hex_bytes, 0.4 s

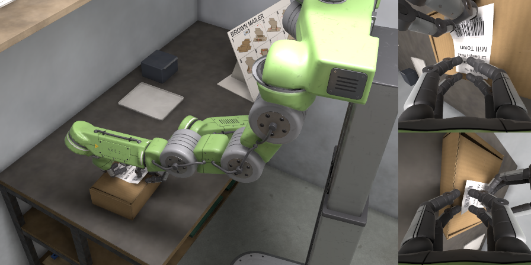R -163 1107 1064, -59 80 12, -78 -60 17, 14, tips 19 -15 146, 18 15 146, -18 15 146, -18 -15 147. L -248 1111 1108, 29 85 44, -48 53 -70, 6, tips 18 11 146, 18 -12 146, -18 -12 146, -18 11 146. Base. Camera 1202, 0 66 75, 100 0 0

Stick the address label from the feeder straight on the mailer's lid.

6BD76867A86D7B487DE3A8008008008008008008008008008008008008037F77F7800800800D087FE7F17F680080080080080080080080E7F6800800800
